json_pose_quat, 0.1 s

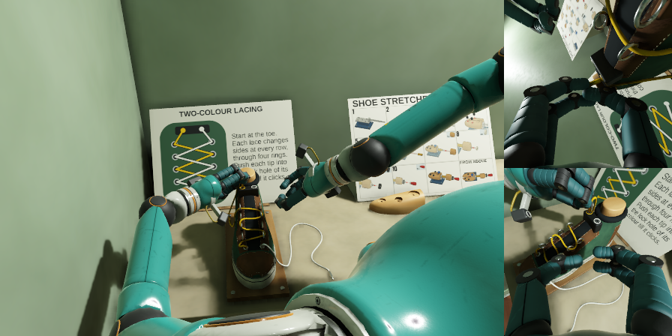R 544 -107 159, 73 37 -57, 55 -82 17, 13, tips 0 -15 129, 12 14 130, -12 14 131. L 638 -58 177, 28 -96 -6, 55 20 -81, 0, tips 0 1 128, 12 -6 132, -12 4 128. Base. Camera -125 320 613, 79 -42 -44, -49 -87 -5
{"right": {"position": [0.544, -0.107, 0.159], "rotation": [0.061, -0.836, -0.294, -0.460], "gripper": 0.013, "thumb": [0.000, -0.015, 0.129], "index": [0.012, 0.014, 0.130], "middle": [-0.012, 0.014, 0.131]}, "left": {"position": [0.638, -0.058, 0.177], "rotation": [0.300, 0.124, 0.716, -0.619], "gripper": 0.000, "thumb": [0.000, 0.001, 0.128], "index": [0.012, -0.006, 0.132], "middle": [-0.012, 0.004, 0.128]}, "base": [0.000, 0.000, 0.000]}

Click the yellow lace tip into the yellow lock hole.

{"right": {"position": [0.545, -0.108, 0.160], "rotation": [0.061, -0.835, -0.294, -0.460], "index": [0.012, 0.014, 0.131]}, "left": {"position": [0.640, -0.057, 0.176], "rotation": [0.299, 0.123, 0.718, -0.616], "thumb": [0.000, -0.009, 0.119], "index": [0.012, 0.009, 0.122], "middle": [-0.012, 0.012, 0.123]}}
